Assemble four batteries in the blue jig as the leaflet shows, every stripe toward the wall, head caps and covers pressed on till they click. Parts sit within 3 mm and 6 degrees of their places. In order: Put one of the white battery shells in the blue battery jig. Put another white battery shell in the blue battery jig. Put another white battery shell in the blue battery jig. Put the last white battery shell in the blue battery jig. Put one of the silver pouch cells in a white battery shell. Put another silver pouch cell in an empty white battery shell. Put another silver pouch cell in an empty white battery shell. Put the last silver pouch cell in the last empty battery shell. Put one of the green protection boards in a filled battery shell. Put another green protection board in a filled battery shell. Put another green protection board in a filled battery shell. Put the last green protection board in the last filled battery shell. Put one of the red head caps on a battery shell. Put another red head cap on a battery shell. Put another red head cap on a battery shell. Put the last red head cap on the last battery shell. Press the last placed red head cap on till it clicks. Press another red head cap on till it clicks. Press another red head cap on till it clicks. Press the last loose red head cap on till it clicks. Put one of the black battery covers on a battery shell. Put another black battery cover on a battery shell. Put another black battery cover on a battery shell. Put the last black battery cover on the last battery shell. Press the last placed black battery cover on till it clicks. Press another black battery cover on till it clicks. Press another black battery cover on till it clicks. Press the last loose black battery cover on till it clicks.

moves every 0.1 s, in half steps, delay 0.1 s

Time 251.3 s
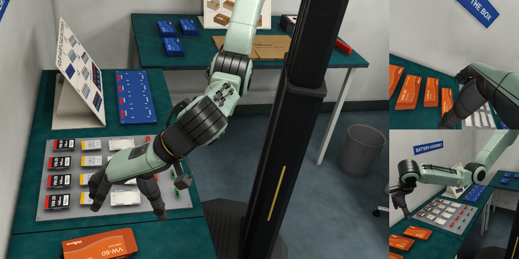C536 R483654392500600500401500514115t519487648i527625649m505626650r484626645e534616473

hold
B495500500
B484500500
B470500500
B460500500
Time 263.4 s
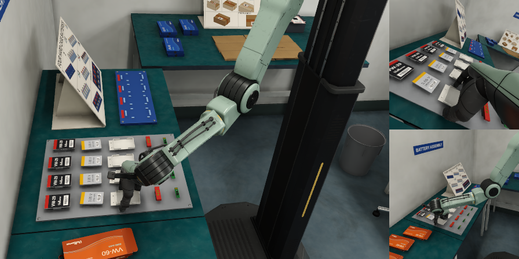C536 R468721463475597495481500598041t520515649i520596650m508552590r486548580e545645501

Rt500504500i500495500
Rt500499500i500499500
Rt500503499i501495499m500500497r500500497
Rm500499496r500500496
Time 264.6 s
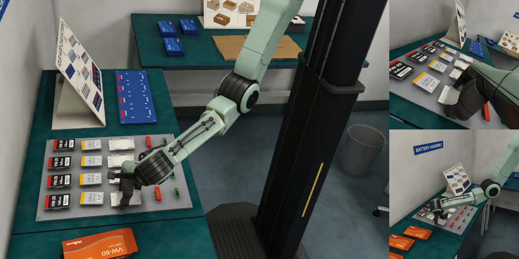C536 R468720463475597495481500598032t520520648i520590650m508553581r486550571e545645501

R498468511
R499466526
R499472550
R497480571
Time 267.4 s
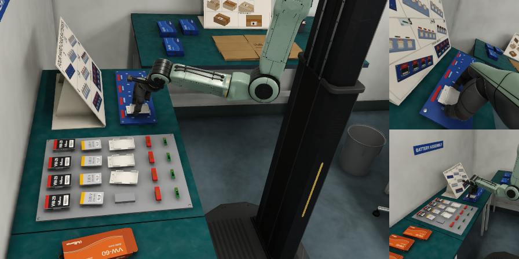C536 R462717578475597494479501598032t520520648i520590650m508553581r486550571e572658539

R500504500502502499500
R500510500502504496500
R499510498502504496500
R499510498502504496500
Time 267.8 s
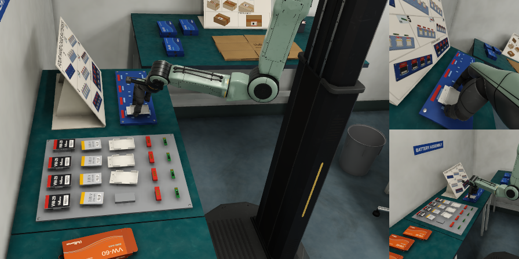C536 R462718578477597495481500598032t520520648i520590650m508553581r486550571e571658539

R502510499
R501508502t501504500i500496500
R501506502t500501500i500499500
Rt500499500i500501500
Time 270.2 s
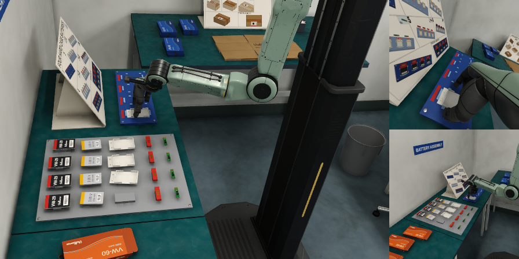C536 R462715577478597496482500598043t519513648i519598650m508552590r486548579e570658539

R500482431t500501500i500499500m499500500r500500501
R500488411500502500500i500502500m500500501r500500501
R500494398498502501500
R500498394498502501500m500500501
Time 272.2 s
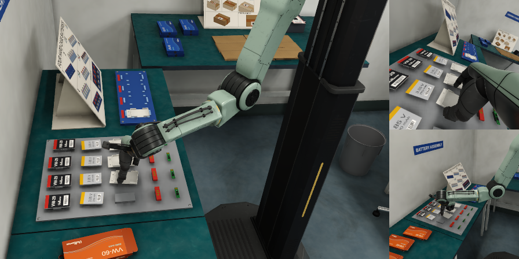C536 R463715486474597498491500600040t519515649i519597650m508552589r486548580e549651514

hold
R501512502500504500500
R501524502498508501500
R501528502
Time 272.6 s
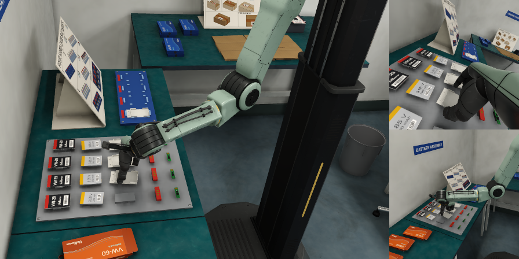C536 R463716486474597498492500600040t519515649i519597650m508552589r486548580e548651513

R501522502
R500512500
hold
hold
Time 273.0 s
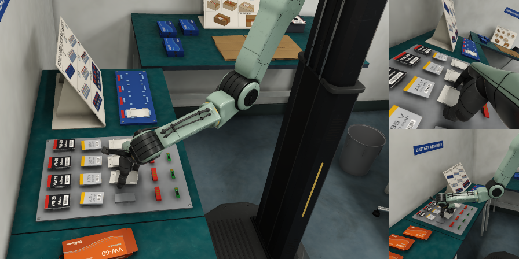C536 R463721486474597498494501600040t519515649i519597650m508552589r486548580e548650513

Rt500502500i500498500
Rt500505500i500495500
Rt500509500i500491500
Rt500510500i500495500
Rt500504500i500494500
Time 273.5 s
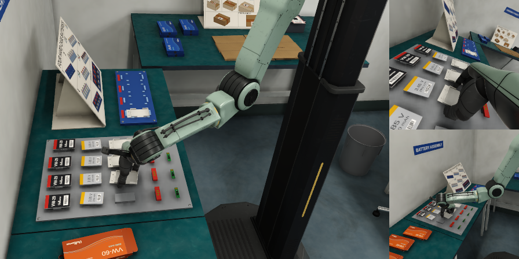C536 R463721486474597498494501600034t519520649i519592650m508552589r486548580e548650513

Rt500500499m500500499r500500499
Rt501502499i501493499m500500496r500500497
Rr500500496
Rt500507500i500494499m500500496
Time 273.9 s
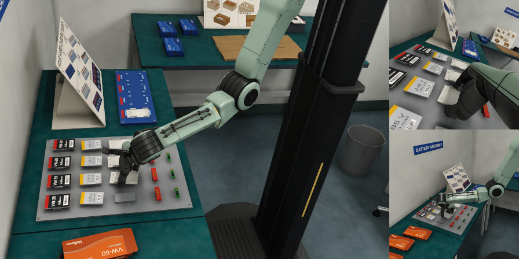C536 R463721486474597498494501600032t520520648i520589650m508552587r486548578e548650513

Rm500500496r500500497
Rr500500497
R500498500t500506499m500500497r500501497
R500486500
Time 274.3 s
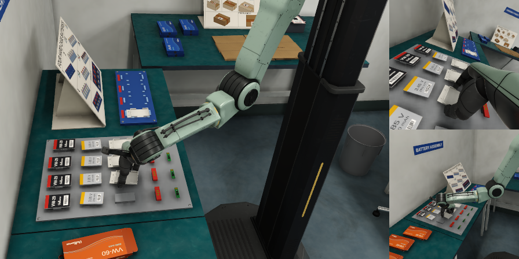C536 R463721486474597498494501600031t519521649i519590650m508552583r486548574e548650513

R501474502
R500468510i501494499m500501499r500501498
R499468526
R498472548
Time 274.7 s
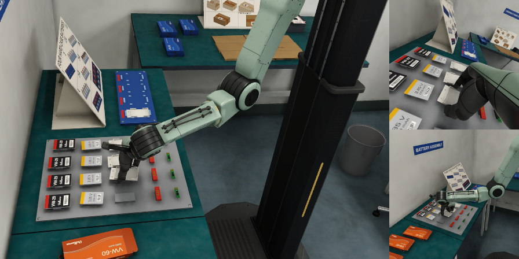C536 R463716487474596498494501600032t519521649i519590650m508552581r486550572e549651514

R498478568500498500500
R496488587500496500500
R496492600
R496496607501496502500
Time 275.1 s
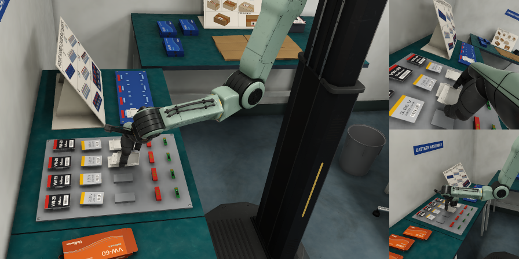C536 R463711501474597497492501600032t519520649i519589650m508553580r486550571e554654522

R495500610
R495502610503496500500
R495500610503496500500
R495500610501496502500
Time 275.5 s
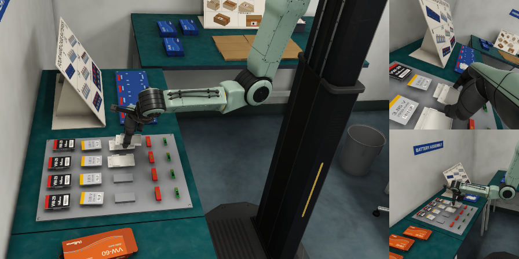C536 R461711525475597496489501599032t519520649i519589650m508553580r486550571e562657532

R495500610501496502500
R495500610502496503500
R495500610502496503500
R495502610501496502500
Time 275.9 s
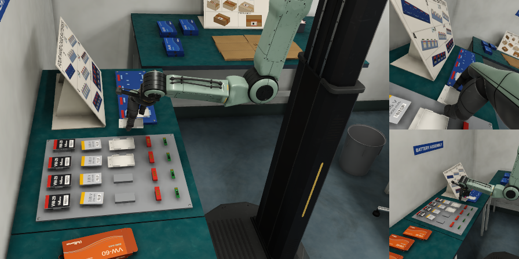C536 R460710549474597495485502599032t519520649i519589650m508553580r486550571e568657537

R495500610501496502500
R495500610503496500500
R494500608503496500500
R494502608
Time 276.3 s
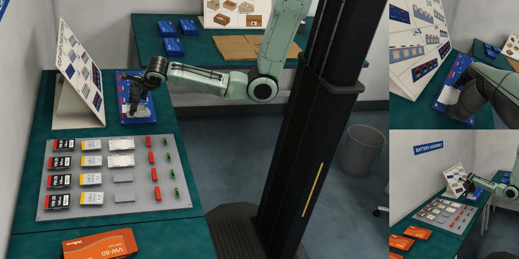C536 R459711573475597493481502598032t519520649i519589650m508553580r486550571e569658539

R495508605502498503500
R494514591
R494520571503500500500
R496522545
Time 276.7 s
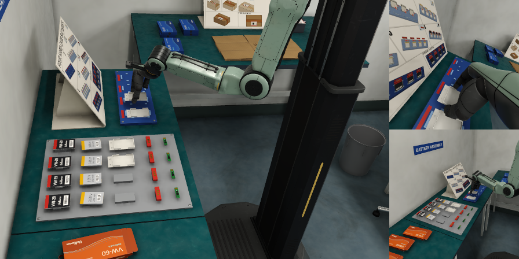C536 R458712595474596493479502598032t519520649i519589650m508553580r486550571e565657542

R498524521
R497516507501500502500
hold
R500500500
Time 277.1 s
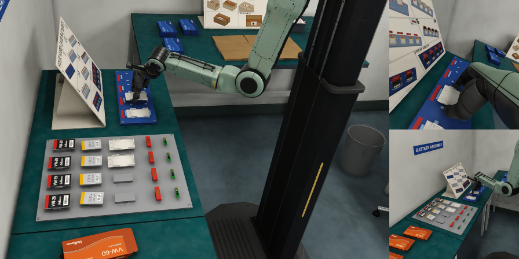C536 R458717602474596493479501598032t519520649i519589650m508553580r486550571e563657544

hold
hold
R498504501500500497500
R498508501502500496500
R497510500502500496500
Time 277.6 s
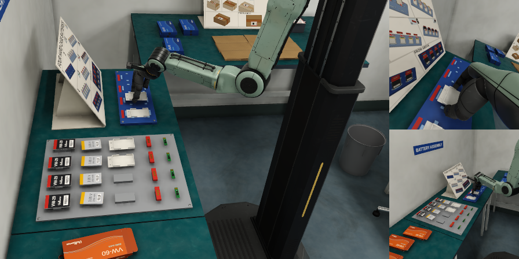C536 R458717602475597494479501598032t519520649i519589650m508553580r486550571e562657544

R497510500502500496500
R500510500
R500510500t500505500i500496500
R500504500t500502500i500499500
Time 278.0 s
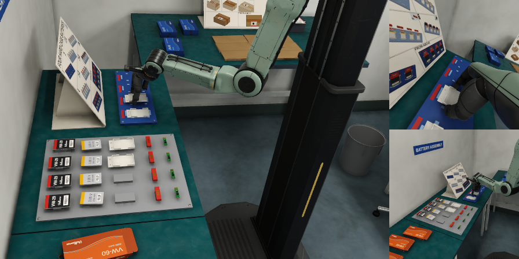C536 R457720602477597495479500598032t519520649i519589650m508553580r486550571e561656545

Rt500499500i500501500
hold
Rt500499500
Rt500499500i500501500
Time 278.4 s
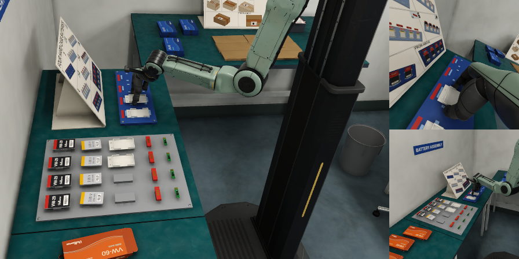C536 R457720602477597495479500598034t519519649i519591650m508553580r486550571e561656545

Rt500496500i500503500
Rt500493500i500507500m500500503r500499503
Rm500499506r500499505
Rt500497500m500500506r500499506
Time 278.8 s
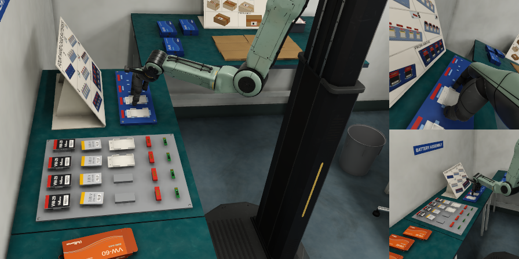C536 R457720602477597495479500598039t519516649i519594650m508553581r486550571e561656545

Rt501500500m500500505r500499505
Rm500500504r500499504
Rt500501500
hold
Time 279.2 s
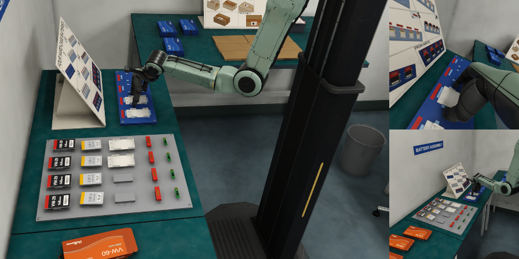C536 R457720602477597495479500598043t520513649i519598650m508553588r487548578e561656545

hold
R500486500
R500474497t500501500
R499468486i500499500
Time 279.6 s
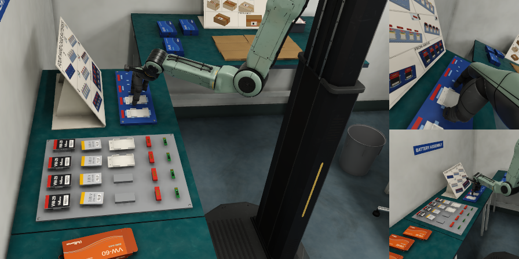C536 R457718602477597495479500598043t519514649i519598650m508552589r487548579e561656545

R500468470t500501500
R501474447
R500482426
R499490407
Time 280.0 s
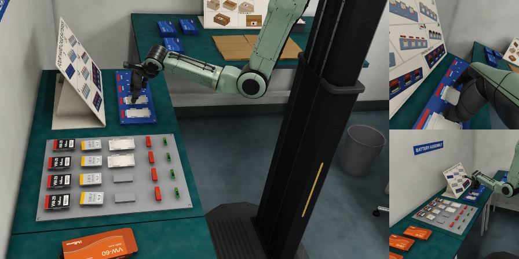C536 R458712593477597495479500598042t519514649i519597650m508552589r487548579e563657543

R498496395498498501500
R499498392
R500500391
R499502390
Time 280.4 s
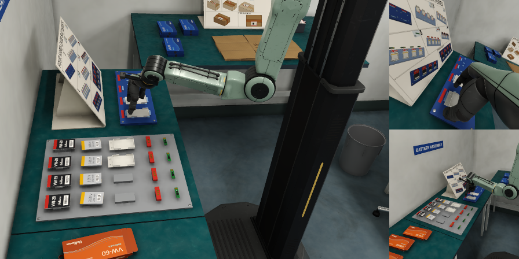C536 R458710570476597496479499598041t519514649i519597650m508552589r487548579e567657539

R497502391497498500500
R497500391
R499500390497498500500
R499500390498498501500
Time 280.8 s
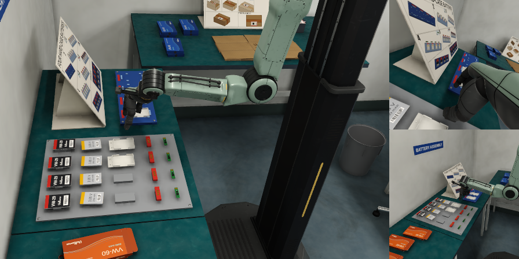C536 R458710546476597495478499598041t519514649i519597650m508552589r487548579e567657537

R499502390
R497502391
R499504392
R497508401497498500500
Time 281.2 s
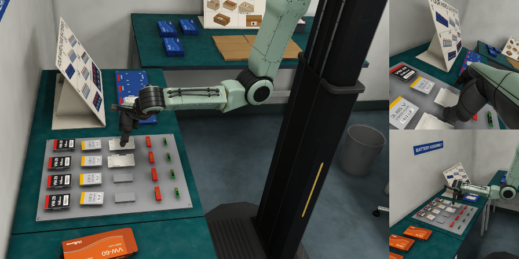C536 R458711522475597496478499598041t519514649i519597650m508552589r487548579e562657532

R498512415
R499518441
R499518468
R501512487
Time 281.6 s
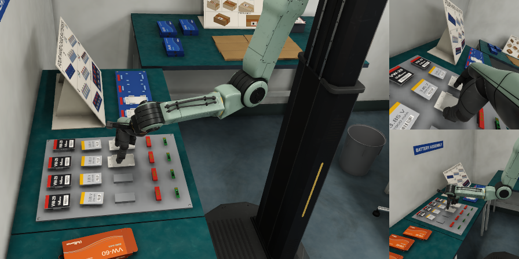C536 R458714506475597495477499597041t519514649i519597650m508552589r487548579e556655526

hold
hold
hold
R499514498
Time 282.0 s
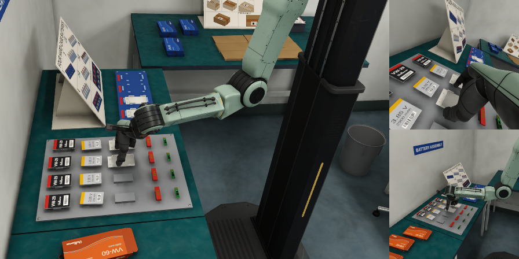C536 R458715506475597494477500597041t519514649i519597650m508552589r487548579e556655525

R499526498
R499528498
R500524500
R502514499
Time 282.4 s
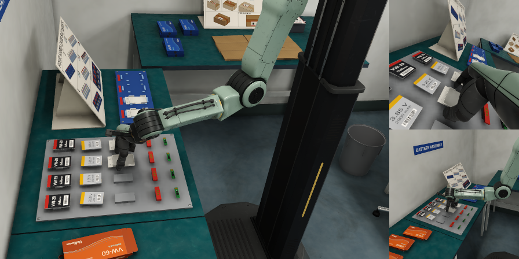C536 R457720505475597494477500597041t519514649i519597650m508552589r487548579e555655525

hold
hold
Rt500502500i500498500
Rt500505500i500495500
Rt500508500i500491500
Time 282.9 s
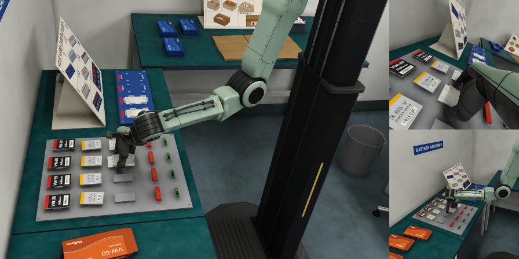C536 R458721505475597494477500597040t519515649i519596650m508552589r487548579e555655525

Rt500510500i500495500
Rt500504500i500495500
Rt500500499
Rt501502499i501493499m500500497r500501497
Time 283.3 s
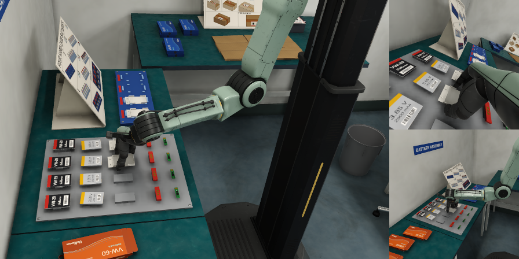C536 R458721505475597494477500597032t519521649i519592650m508552589r487548579e555655525

Ri501494499m500500496r500500496
Rt501506500i501494499
Rt500506500m500500496r500500497
Rm500500496r500501497
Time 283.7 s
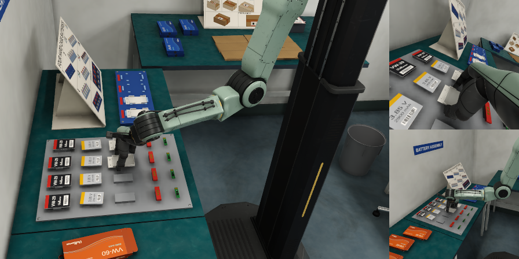C536 R458721505475597494477500597032t520520649i520589650m508552585r487548575e555655525

R498498501m500500496r500501497
R498486501
R501474502m500501498r500501498
R501468509
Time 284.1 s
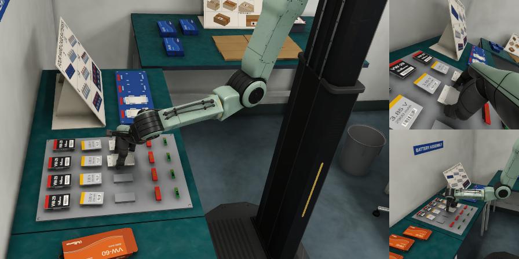C536 R458718505475597494477500597032t520520649i520589650m508553581r486549572e555655525

R502464520
R505468541
R507478561
R511488581
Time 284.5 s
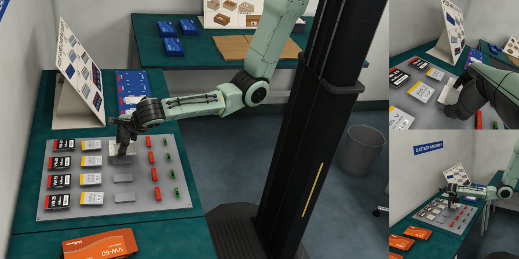C536 R458712512475597494477500597032t520520649i520589650m508553580r486550571e558655528

R512494592
R508498600
R505500602
R502502605500502500500
